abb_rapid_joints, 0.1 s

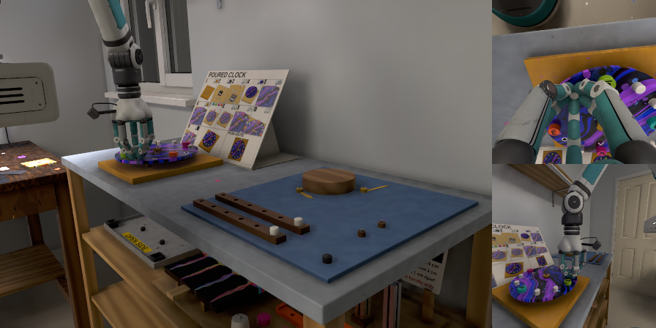R joints -41 43 105 0 32 11, 448 343 66, 0 0 -100, 86 50 0, 12, tips 0 -13 147, 13 -4 147, 9 12 147, -9 12 147, -13 -4 147. Torso joints 803. Base. Camera 19 -708 295, 59 77 -24, 79 -61 -4
MoveAbsJ [-41.4,43.1,105.0,0.1,31.6,11.0], vmax, fine, tool0;
g_MoveTo 12.5;
Set_thumb [0.0,-13.1,147.4];
Set_index [13.2,-4.2,147.3];
Set_middle [8.8,11.9,146.8];
Set_ring [-8.6,12.0,147.4];
Set_little [-13.3,-4.1,147.1];
Set_torso [803.3];
Set_base [0.0,0.0,0.0];

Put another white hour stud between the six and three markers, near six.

MoveAbsJ [-41.3,42.9,105.2,0.1,31.7,10.9], vmax, fine, tool0;
g_MoveTo 14.0;
Set_thumb [0.0,-14.1,147.4];
Set_index [14.2,-4.2,147.3];
Set_middle [9.8,12.9,146.8];
Set_ring [-9.6,13.0,147.4];
Set_little [-13.8,-4.0,146.9];
Set_base [0.2,0.2,0.0];
